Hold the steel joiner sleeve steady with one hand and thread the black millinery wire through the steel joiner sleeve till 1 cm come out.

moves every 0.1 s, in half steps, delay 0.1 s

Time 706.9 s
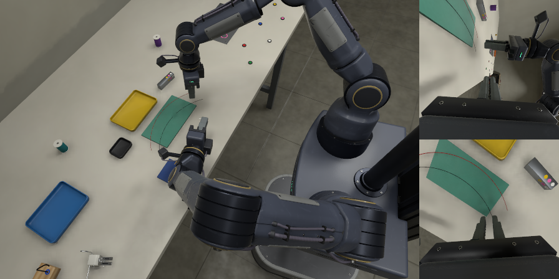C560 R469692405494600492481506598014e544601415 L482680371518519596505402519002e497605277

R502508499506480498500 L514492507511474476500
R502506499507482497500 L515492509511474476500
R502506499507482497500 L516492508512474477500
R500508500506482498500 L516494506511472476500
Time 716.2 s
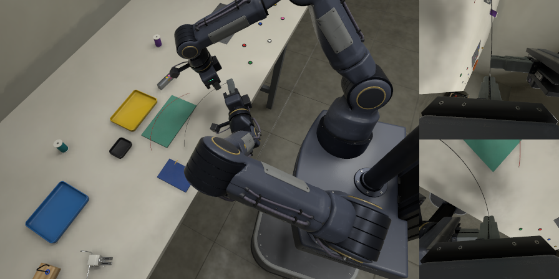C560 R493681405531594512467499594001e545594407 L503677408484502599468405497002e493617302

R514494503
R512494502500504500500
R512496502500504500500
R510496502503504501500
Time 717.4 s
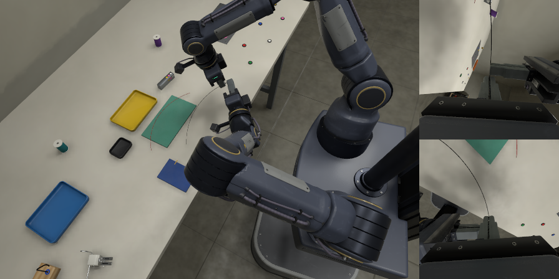C560 R496680406531594512471497596001e549592408 L503678408484502599468405497002e493617302

hold
hold
hold
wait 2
L502500499500500500514
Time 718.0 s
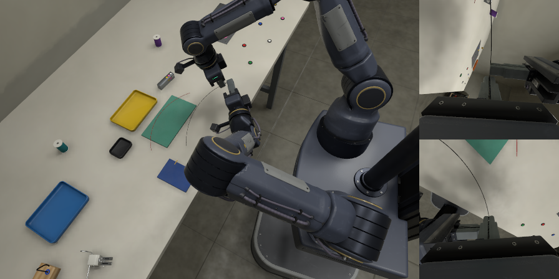C560 R496680406531594512471497596001e549592408 L503677408484502599468405497002e493617302

hold
hold
L502498499
hold
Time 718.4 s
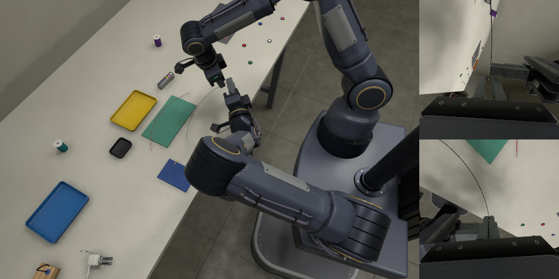C560 R496680406531594512471497596001e549592408 L503678408484502599468405497016e493618302

hold
L507496486
L515494474
L526490469
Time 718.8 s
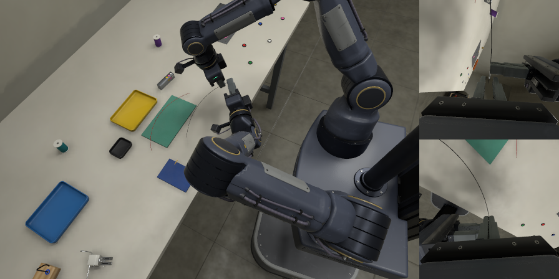C560 R496680406531594512471498596001e549592408 L504677406484502599468405497016e493617302

L536486472498500501500
L535478455491498499500
L528472432484494498500
R504502498499500503500 L514472416481492497500
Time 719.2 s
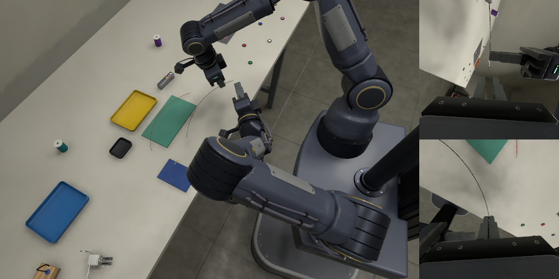C560 R496680406531594512471498596001e549592408 L510674398482507598468405501016e495612298

R502506499 L507472413479492496500
R502510499499500503500 L503476419474490496500
R501516497500500504500 L501480426470488495500e594408434
R502520499498500505500 L501486436467488494500e625402462
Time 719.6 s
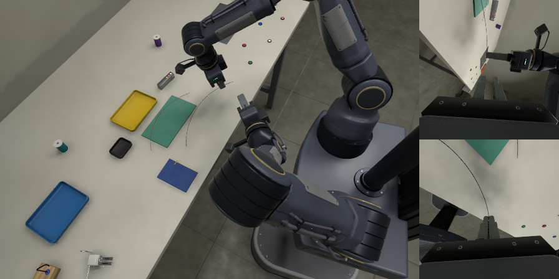C560 R496682406530595511471498596001e549592408 L511669381476523594465407514016e506595284

R502522499496500506500 L500490448465488495500e647406488
R503522501497500508500 L500490454468488496500e645426493
R502524499499500507500 L498488453468488496500e630448484
R502524499499500507500e499506513 L498490455470488495500e610466477
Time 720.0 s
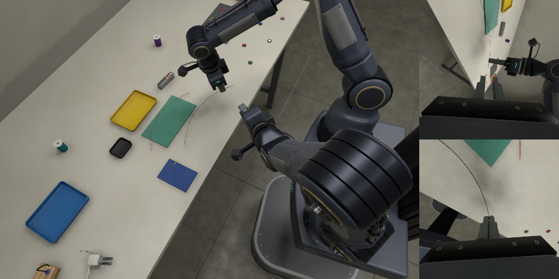C560 R496687406525596509472498596001e550592410 L511667370470545584460414532016e533576279

R499522498498500505500 L498490460472488496500e589480475
R500520500496500506500 L500492463472488496500e573488478
R502520499496500506500 L500492465472488496500
R502520499499500507500 L501494467472490496500
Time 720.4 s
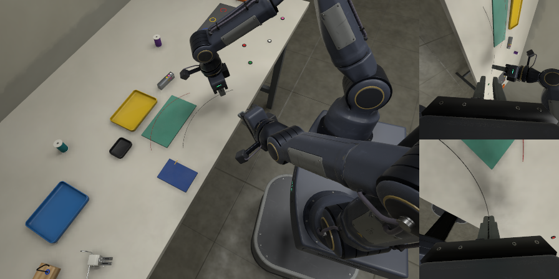C560 R496692406521597507472499596001e550593412 L510665361465562570454423545016e553571273

R502522499499500507500 L502494469470490495500
R502524499497500508500 L500494465467488494500e542498495
R502526499496502506500 L502492462465486495500e529500496
R502526499497500508500 L501492461464486496500e514500496
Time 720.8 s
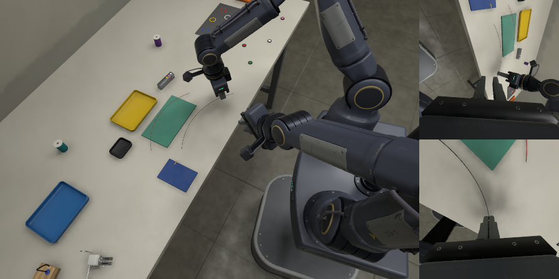C560 R496696406517598506472499596001e550594413 L511664355464575555448435555016e563570271

R500524500498500510500 L501492461466486497500e502500499
R502522499497500512500 L500492459465486495500e498500505
R502518499495500515500 L502492464470488495500e500498511
R502514499497500512500 L502494473477492497500e502498514
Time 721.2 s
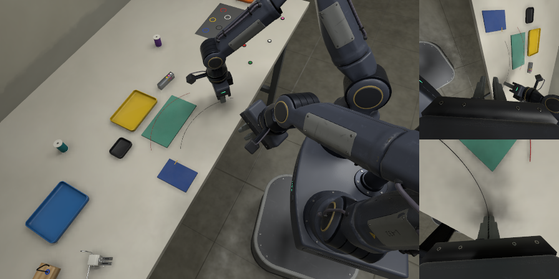C560 R496702406510600503472500596001e550594415 L510663346462588528439454564016e565570270

R502508499498500510500 L502496484487496499500e503498512
R502506499 Le503500507
R502502499499500503500
hold
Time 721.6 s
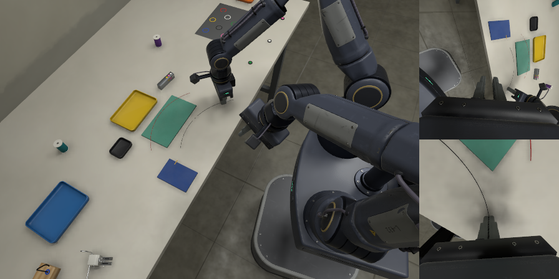C560 R496704406504600501472500596001e552594416 L510662343462591519437460566016e565570272

hold
hold
hold
hold
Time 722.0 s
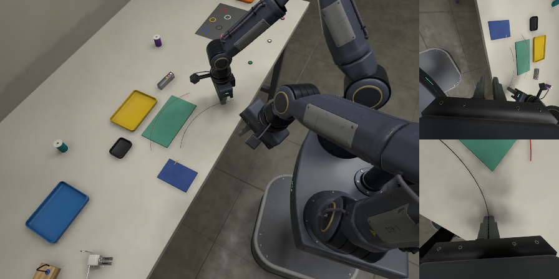C560 R496704406504600501472500596001e552594416 L510662343462591519437459566016e565570272

hold
hold
R501500497500500500506
hold
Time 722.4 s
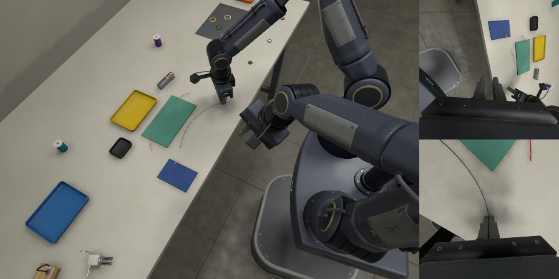C560 R496704406504600501472500596001e552594416 L510662343462591519437459566016e565570272

hold
hold
hold
hold
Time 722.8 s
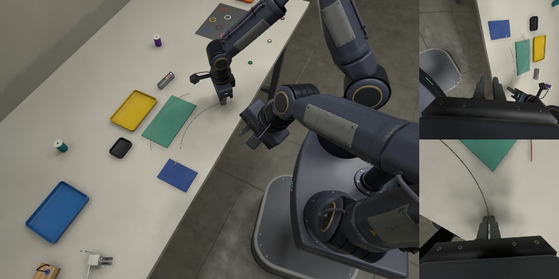C560 R496704406504600501472500596004e552594416 L510662343462591519437459566016e565570272

R502492499
R502484499
R502470499
R503458501501500502526
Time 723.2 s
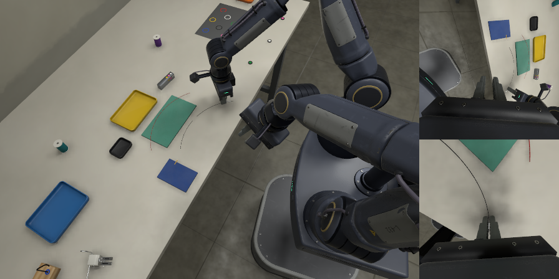C560 R496702406504600501472500596004e553593416 L510662343462591520437459566016e565570272

R508448508508506508500
R514444518514510513500
R524442527518514516500
R530442531519516520500
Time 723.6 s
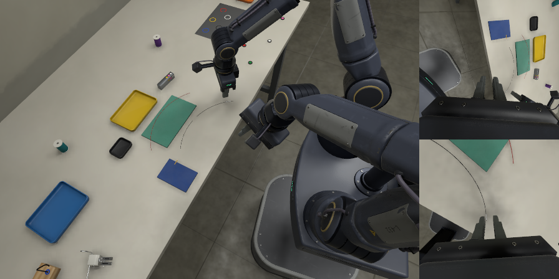C560 R498693408499600506476494597018e560587414 L510662343462591520437459566016e565570272

R534446534522516521500
R533450532522516521500
R530454531521516519500
R528456531521516519500
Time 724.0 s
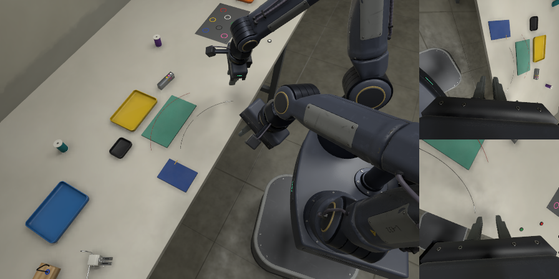C560 R505681415484596523491475596030e575579409 L510662343462591519437459566016e565570272

R524464525518514516500
R518474516511510511500
R510484509507504506500
hold
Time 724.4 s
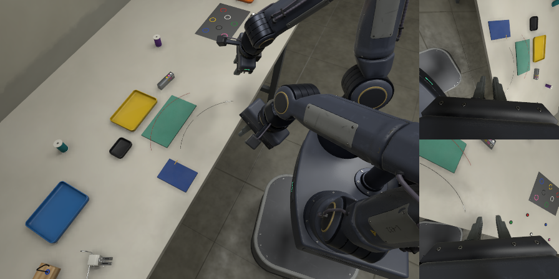C560 R509675420477591535502465594030e585576407 L510662343462591519437459566016e565570272

hold
hold
hold
hold
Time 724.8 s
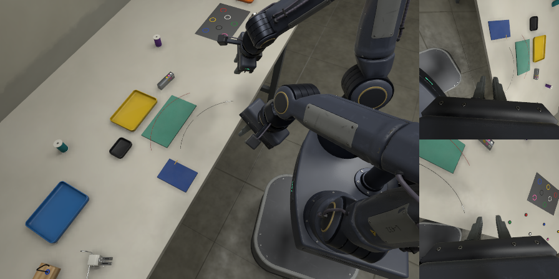C560 R509674420476591535502464593030e586576407 L510662343462591519437459566016e565570272

hold
hold
hold
hold
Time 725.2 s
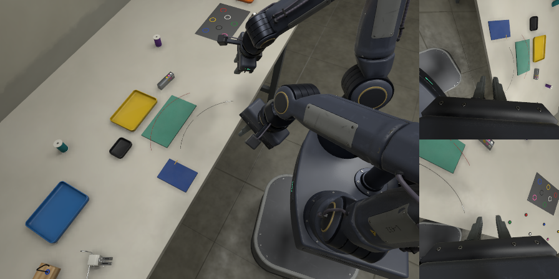C560 R509674420477591535502464593030e586576407 L510662343462591520437459566016e565570272

done
